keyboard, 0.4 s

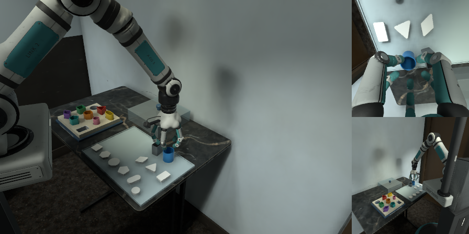R -11 604 807, -1 100 0, 26 0 97, 55, tips 0 -36 146, 34 -11 147, 21 29 147, -21 29 147, -34 -11 146. Base. Camera 1455, 2 51 86, 100 -4 0

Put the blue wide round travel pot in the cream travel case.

> d5 f15 s3 x1
